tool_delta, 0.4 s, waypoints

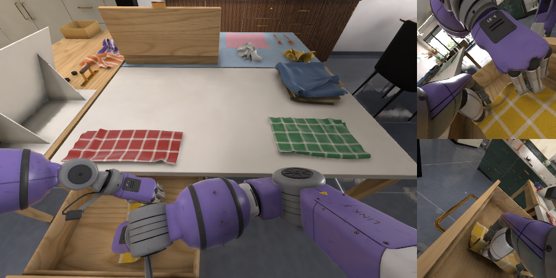R -174 518 63, 14 99 9, -99 14 0, 2, tips 15 40 123, 21 56 125, 4 56 125, -12 53 122. L -177 516 174, 6 100 8, -100 6 0, 0, tips 16 -42 122, 21 -58 125, 4 -57 124, -13 -54 122. Base. Head 0 50. Camera 1251, 0 77 64, 100 0 0

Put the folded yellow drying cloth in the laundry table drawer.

R502469527507498499498t501511496i499492497m500497499r500499499 L501467525504498500501t501493497i500506498m500502499r500500500 E501499
